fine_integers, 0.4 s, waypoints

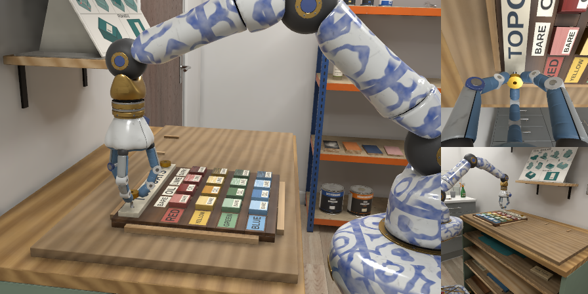R 613 18 81, -1 1 -100, -87 50 1, 22, tips 0 -18 147, 17 10 146, -16 10 147. Base. Camera 338 812 418, 12 -95 -28, -99 -14 3
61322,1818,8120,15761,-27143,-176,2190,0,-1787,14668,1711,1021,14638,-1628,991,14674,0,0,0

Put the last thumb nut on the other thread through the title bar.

61412,1761,7719,15817,-27317,-119,709,0,-1345,14541,1207,719,14435,-1111,616,14441,-3,16,0
